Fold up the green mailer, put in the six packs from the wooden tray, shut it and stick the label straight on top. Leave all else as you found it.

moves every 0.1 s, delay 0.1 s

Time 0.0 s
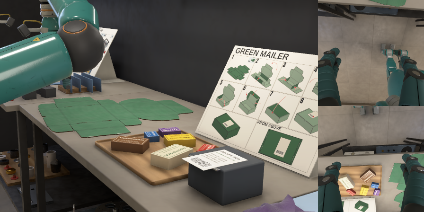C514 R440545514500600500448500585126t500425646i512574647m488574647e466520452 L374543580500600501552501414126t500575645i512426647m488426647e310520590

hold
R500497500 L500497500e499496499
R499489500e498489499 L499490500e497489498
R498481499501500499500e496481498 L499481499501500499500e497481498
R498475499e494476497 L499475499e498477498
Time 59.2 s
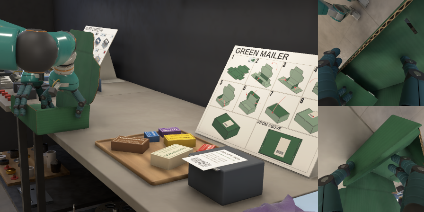C514 R430581579490592538403482516074t500456646i512549647m488544647e438525481 L400588603505597475532522592126t500574645i512428646m488428646e331516648

R500501502495504501500t500501500i500494500m500499500
R500502502495504501500t500504500i500491500m500497500 Lm500503502
R500502501494503501500
R500502501494504501500i500492500m500496500
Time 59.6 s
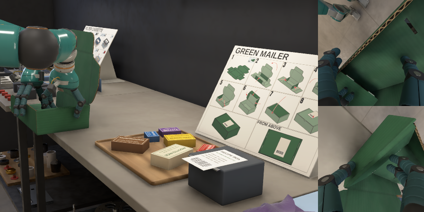C514 R430581579490594532404482523068t500458646i512546647m488541647e438524485 L400588603505597475532522592126t500574645i512428646m488427647e331516648

R500501502494505501500t500504499i500491499m500496499
R500501501494505501500t500505499
R500502501494506501500t500505499i500492500m500497500 Lm500505501
R500502501494506500500m500497500
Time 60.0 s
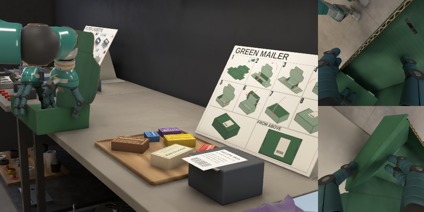C514 R430581579490597524407482532060t500462645i512542646m488537646e437523490 L400588603505597475532522592126t500574645i512428646m488427647e331516648

R500502501493507500500t500504500
R499503502493513500500i500494500
R498505502492520499500t500502500 Lt500486503
R498505502491524498500
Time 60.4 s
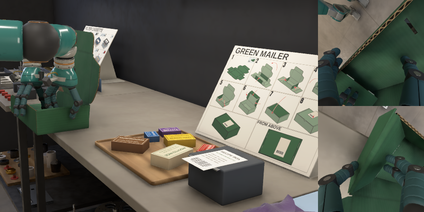C514 R429582579492598515414486549054t500465645i512538647m488535646e436522495 L400588603505597475532522592126t500574645i512428646m488429647e331516648

R498506502491527498500e495493518 Lt500486504
R497506502491529497500
R497506502491527497500
R500507500494516498500
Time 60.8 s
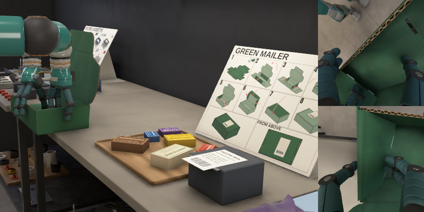C514 R428584580499600503441497581052t500466645i512536646m488535646e434519502 L400588603505597475532522592126t500574645i512428646m488429647e331516648

R502509498t500504500i500494500m500495500
R503510497500501500500 Lt500485504
R502508497t500505500m500495500 Lm500502501
R502505498t500505499i500495499m500495500 Lt500485505
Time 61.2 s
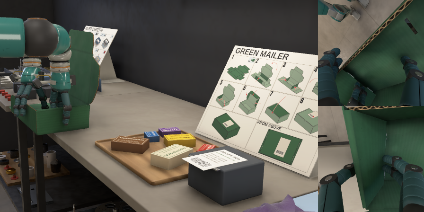C514 R428587579500600500449500586045t500469645i512532646m488531646e433520505 L400588603505597475532522592126t500574645i512428646m488429647e331516648

R502502498501500501500t500504499i500495499m500495500
R503501498t500504500i500495500 Lt500485505
R503500498501500501500t500503500m500496500
R502500498501500501500i500496500m500495500
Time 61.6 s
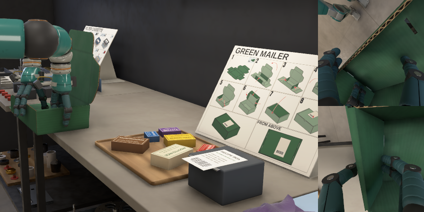C514 R429588578500600501449499586038t500473644i512529646m488529646e434521503 L400588603505597475532522592126t500574645i512428646m488428646e331516648

R501500498502500501500t500503499i500495499m500495499
R502500498502500501500t500503500i500495499m500494499
R502500498501500501500i500495499
R502499499501500501500 Lm500503502
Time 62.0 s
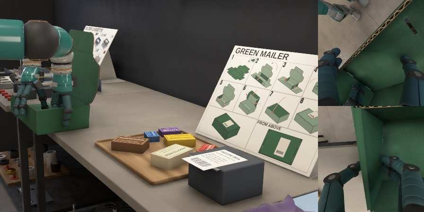C514 R429588577498600504449495586032t500477644i512526646m488526646e435521500 L400588603505597475532522592126t500574645i512428646m488428646e331516648

R502499499502500501500t500502500i500495500m500495500
R502499499502500501500 Lm500504502
R502500498501500501500i500495499m500495499
R501500498501500501500t500503500i500494499m500494499
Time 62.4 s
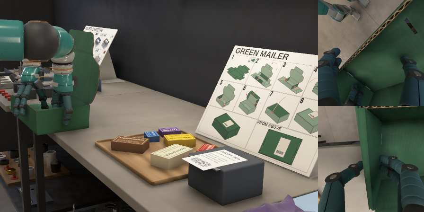C514 R430587577497600507449493586028t500479644i512524647m488525647e435522499 L400588603505597475532522592126t500574645i512428646m488427647e331516648

R501500499501500501500t500504499i500493498m500493498 Lm500505501
R502500499501500501500t500504499i500493499m500493499
R502500499501500501500t500505498i500492498m500492498 Lm500505501
Rt500505498i500492498m500492498
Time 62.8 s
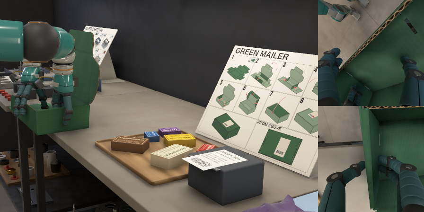C514 R430587576495600508449490586021t500483644i512521646m488521646e436522497 L400588603505597475532522592126t500574645i512428646m488429647e331516648

R501499500t500506499i500492498m500492498
R501499500t500506499m500492498
Rt500507498i500492498m500492498 Lm500502501
Rt500508497i500492498m500492498
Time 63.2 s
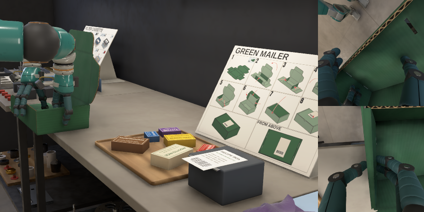C514 R430587576495600509449490586015t500485644i512517646m488517646e436522496 L400588603505597475532522592126t500574645i512428646m488429647e331516648

Rt500509497i500492498m500492498
Rt500511496i500492498m500492498
R499499501t500511495i500491497m500491497
R499499501t500512495i500490497m500490497
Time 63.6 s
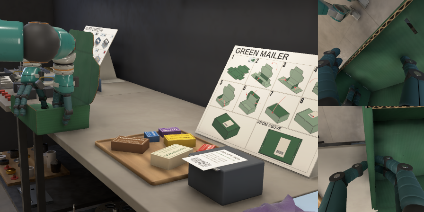C514 R430587576495600508449490586011t500487643i512515645m488515646e436522496 L400588603505597475532522592126t500574645i512428646m488428647e331516648

Rt500513495
hold
Rt500514493m500490496
Rt500516492i500489495m500489495 Lm500502501
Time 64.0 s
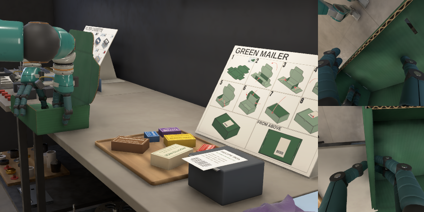C514 R430587576495600509449490586009t500487644i512513646m488514646e436522496 L400588603505597475532522592126t500574645i512428646m488428647e331516648

Rt500518492i500487495m500487495
Rt500518491
Rt500518491
Rt500519491i500489496m500489496
Rt500519490 Lm500503502
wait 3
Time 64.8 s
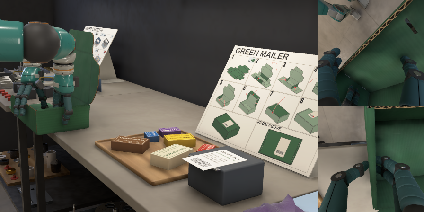C514 R430587575495600508449490586004t500489643i512510645m488510645e436522496 L400588603505597475532522592126t500574645i512428646m488426647e331516648

R500499501t500515493i500492497m500492497 L495504498
R500499500t500512495i500494498m500494498 L494493498t500488502i500505500m500502501
Rt500510495i500495498m500495498 L494470496t500488500i500512500m500499500
Rt500507497i500497499m500497499 L495449494496498500500i500512500e491475503
Rt500504498i500499499m500499499 L495454488493492494500t500497498i500511500m500498499e480478507
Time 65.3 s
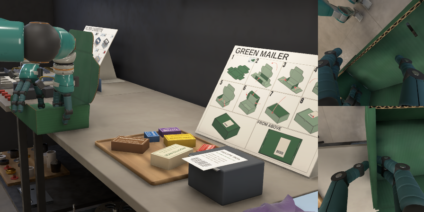C514 R430587576495599509449490585005t500489644i512511646m488511646e436522496 L398582602503596472530526592113t500561648i512434647m488428648e329514648

R500502499 L497471482489485488500t500497499i500511500
L499483478486481483500t500496499i500512500
Rt500504499m500497500 L501490476485479480500t500495500i500511500
L502492476485479480500t500495500i500505500
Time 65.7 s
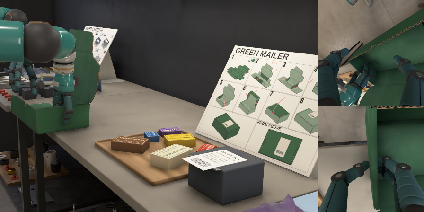C514 R431586576495599509449490585006t500489644i512512646m488512646e436522496 L397567594525589462518534592102t500557646i512448647m488426647e318508652

Ri500498500m500498500 L502493477485480481500t500495500i500505499
Rm500497499 L501494478486482483500t500496500e481517505
Ri500497499 L500494478487484485500t500496500i500503499e487535503
L501495479488484485500t500495500e491555500
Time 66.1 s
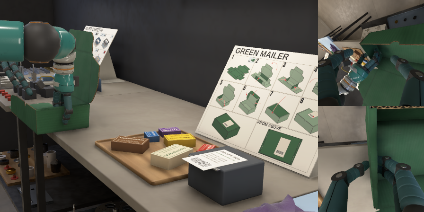C514 R430586575495599509449490585006t500489644i512513646m488512646e436522496 L399562584560568457503551586093t500551646i512456646m488426647e306513656

L504495480488483484500e497567495
L506497480488482484500t500496499e503575487
L510498481491487488500t500507500i500502500m500502501
L513499482496494494500t500508500i500500499m500501500
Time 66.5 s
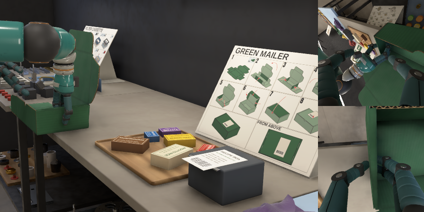C514 R430587575495600509449490586006t500489644i512512646m488512646e436522496 L400560574582545464497566575087t500546646i512457646m488426647e305540653

L515504482t500499500m500509500
L517506482t500493499i500499500m500511500
L517507483m500510499
L516507484t500498499m500510499
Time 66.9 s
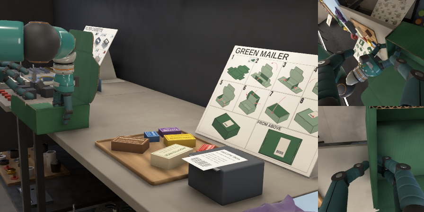C514 R430587575495600509449490585006t500489644i512512646m488512646e436522496 L406560567586539467496569572088t500550646i512458645m488433647e315551647

L516507487t500503500m500511499
L517507493t500503501m500512500
L517507496t500500501m500512499
L516508497t500498500m500506500
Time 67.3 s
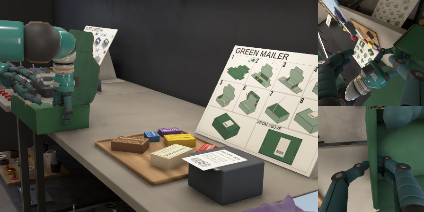C514 R430587575495600509449490586006t500489644i512512646m488512646e436522496 L413563561586539467496569572078t500547645i512457645m488446646e323556641

L511509497t500497500m500505499
L504511499t500499499m500502500
L500513500t500498500i500503500m500505499
L499514500t500500499i500501500m500501500
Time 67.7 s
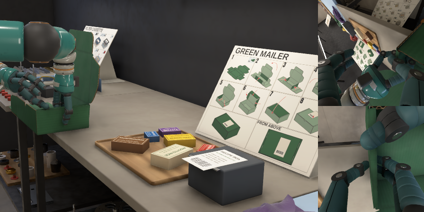C514 R431587575495600509449490586006t500489644i512512646m488512646e436522496 L419566560586539467497569572072t500545645i512457645m488456646e326558639

L500512501i500499500
Rt500505498i500498500 L501510501t500507499i500499500
Rt500506498i500497500 Lt500510500
Rt500507497i500496499m500496499 Lt500512501
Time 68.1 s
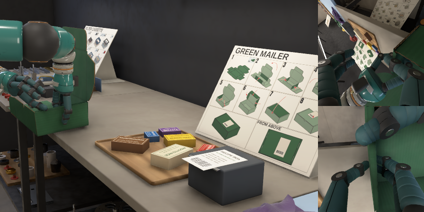C514 R430586575495600509449490585006t500489644i512512646m488512646e436522496 L418569560586539467497568573062t500536643i512457645m488457646e325559638

Rm500495499 Lt500514501
Rm500495498 L502509502t500515501
L502511504t500516501
L502513506t500518501
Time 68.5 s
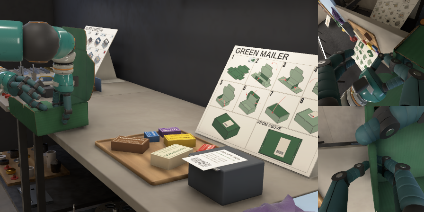C514 R430586575495600509449490585005t500490644i512512646m488513647e436522496 L418569559586539467497568573062t500537643i512457645m488457646e325559638

L503514507t500520500
L504515507t500522500
Rt500504498i500497499m500496499 Lt500524500
Lt500527500
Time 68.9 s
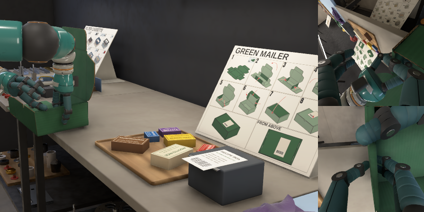C514 R430586575495599509449490585005t500490644i512512646m488513646e436522496 L418569560586538467498568573060t500535643i512457645m488457646e324559639

Lt500529500
Rt500506498i500496499m500495499 Lt500531499
Ri500495498m500494498 L504515507t500532499
L504517509t500533498
L504518510t500534497
Rt500506497 L505519512t500536497
Lt500537496
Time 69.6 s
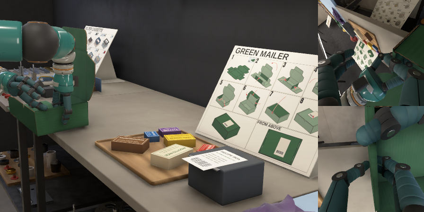C514 R430586575495599509449490585005t500490644i512512646m488513647e436522496 L418569560586538467498568573062t500536643i512457645m488457646e324559639

Lt500539496
Lt500540495
Lt500541495
Lt500542494
L505521512t500543494
L505521514
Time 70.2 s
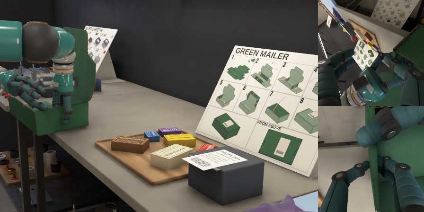C514 R430587575495599509449490586005t500490644i512512646m488513647e436522496 L418569560586538466499568573062t500536643i512457645m488457646e324559639

L505523515
L505523516t500543494
hold
Lt500544494
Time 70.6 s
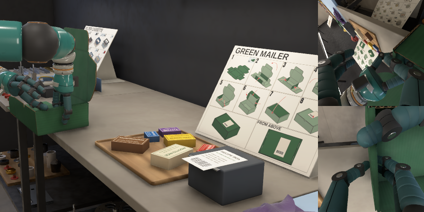C514 R430587575495599509449490586005t500491644i512513646m488513647e436522496 L418569560586537466500568573062t500537643i512457645m488457646e324559639

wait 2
R501501501499500500500t500508497i500492498m500491497 L505524514
R501501501498500499500t500515493i500487495m500486494 L505524512
R501502501498500499500t500519490i500483493m500482492 L505524510
R501502501498500499500 L505524509
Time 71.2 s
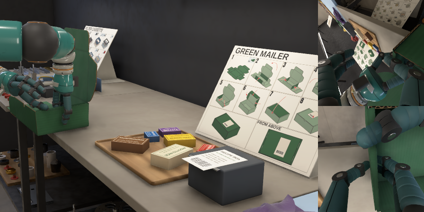C514 R430587575496600508449491586005t500491644i512512647m488513647e436522497 L419569560586537466499568573062t500537643i512457645m488457646e324559639

R501503502497500499500t500519489m500482492
hold
R501504501498500500500
hold
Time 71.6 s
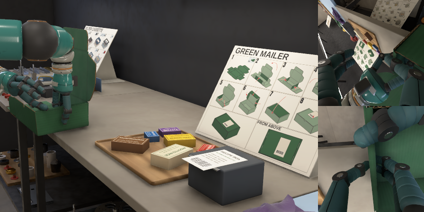C514 R430587575498600505449494586003t500491643i512511646m488512646e435522498 L418569560587538467499567574063t500538643i512457645m488457646e324559639

hold
R501505502497499499500 L504523510
R501506502494499497500 L504523509
R501507502493500496500 L503523508
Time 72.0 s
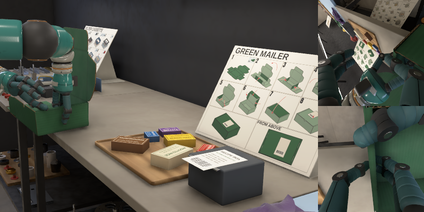C514 R430587575498600504449496586003t500491643i512511646m488512646e435521499 L418569560587538467499567574064t500538644i512457645m488457646e325559639

R501508502493500496500 L502523508
R501509502493500497500 L502523508
R501511501494500497500 L501522508
R501511501496500498500m500484494
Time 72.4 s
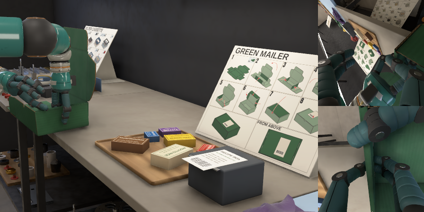C514 R430587576504600495449507586003t500490644i512511646m488511645e433520505 L418569559587537467500567574066t500540644i512457645m488457646e325560638

Rt500519490i500484493m500483493
R502510500 Lt500539493
hold
Lt500538493
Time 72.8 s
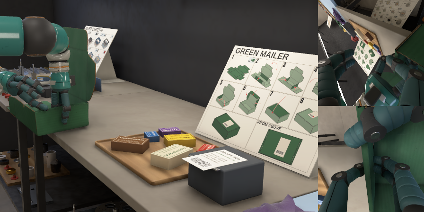C514 R430587576506600492449510585003t500490644i512510645m488510645e432520507 L418568559587537467500567574067t500541644i512457645m488457646e324560638

R502509500 L502520508
R502508500 L503518508
R503507500 L503516509
R503506500 L503514509t500535494
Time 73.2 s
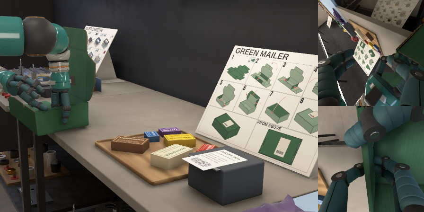C514 R430587576506600492449510585003t500490644i512510645m488510645e432520507 L418568559587537467500567574069t500543644i512457645m488457646e325559638

R502504500500500500500 L502512509
R503503500 L502511509t500532494
R506503501 L506512510498497503500e498500501
R510503502499499499500 L510513511t500528494
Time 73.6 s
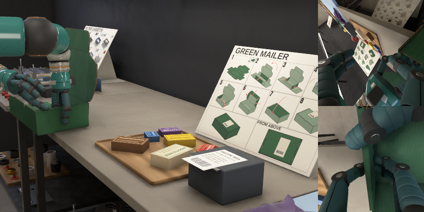C514 R430587576506600493449509585004t500490644i512510645m488511645e433520507 L419567558586538466499568573073t500547644i512457645m488457646e326559638

R513502503 L511514511499497502500t500526495
R515502503500499500500 L512515509499497502500t500523496
R515502502500498500500 L513516508498497503500t500521496
R514502501e499497502 L512516507498497503500t500519497
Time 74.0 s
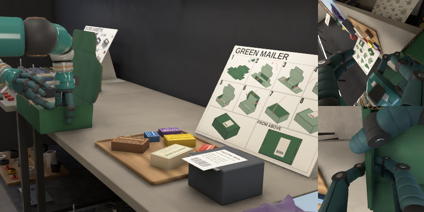C514 R433587577505600493447509585004t500490644i512511645m488511646e432520507 L423566560587538469497568574077t500551643i512457645m488457646e328557638

R510502500499499499500 L508517506t500517497
R507502500 L504518505t500516498
Ri500481492 L503519504t500515499
L503520504t500515499
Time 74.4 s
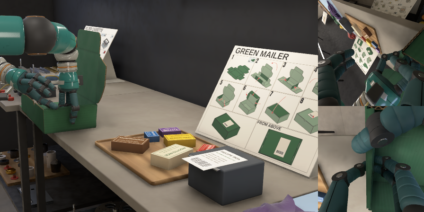C514 R435587578505600492446509584004t500490644i512512646m488510646e432519508 L425567561588538471495567574075t500549643i512457645m488457646e330557637

Lt500514499
Lt500515499
L503518502t500515500
Lt500515500
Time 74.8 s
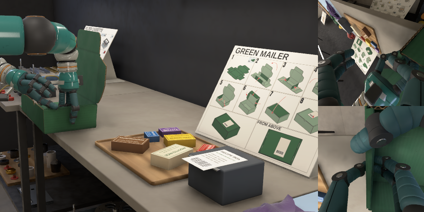C514 R435587578505600492446509584004t500490644i512512645m488510646e432519508 L425568561588539471495567574071t500545643i512457645m488457646e330557637

hold
R504502500
R503501501 Lt500516499
R502501502
R501501503
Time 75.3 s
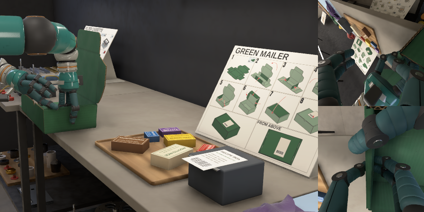C514 R435587578506600492446510584004t500490644i512511645m488510646e432519508 L426568561587539471495566575070t500544644i512457645m488457646e330557637

R500500504
R499500504
R499500504i500483493m500485493 Lt500515499
hold
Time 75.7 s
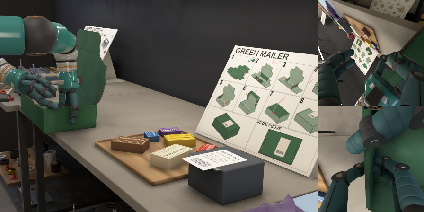C514 R435587578506599492447510584004t500489644i512510645m488509646e432519509 L426568561587539471495566575070t500544644i512457645m488457646e330557637

hold
R499500504
R498500505
R498500505
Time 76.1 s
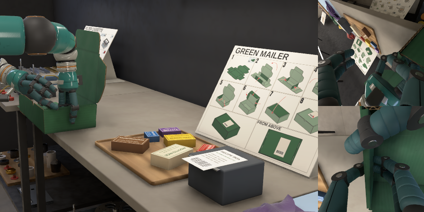C514 R435587579506599492446510584004t500489645i512510645m488509646e431519509 L426568561587539471495566575069t500544644i512457645m488457646e330557637

R499500504t500516492i500489495m500489495
R500500502500500500500t500506498i500496499m500496499
R501501500t500499500i500501500m500501500
R502503499500500501500t500498500i500503500m500502500
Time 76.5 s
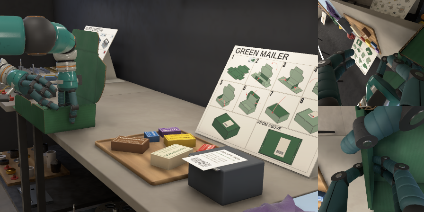C514 R435587579506599492446510584005t500488645i512509645m488510646e431519510 L426568561587539471495567574069t500544644i512457645m488457646e330557637

R502505499t500501499i500500499m500499499
R502500499501500501500t500500499i500501500m500500499
R502495499501500501500t500494500i500505500m500506500
R502495500501500501500t500488501i500511501m500512500
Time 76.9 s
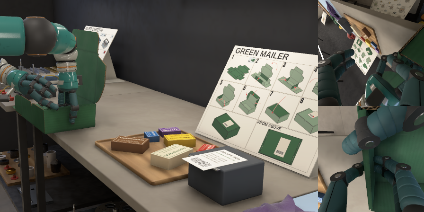C514 R435587579505600493446509584009t500487645i512512646m488512646e432520509 L426568561587539471495567574069t500543644i512457645m488457646e330557637

Rt500491501i500512501m500513500
Ri500507500m500507500
Ri500502500m500501500
Lt500516500
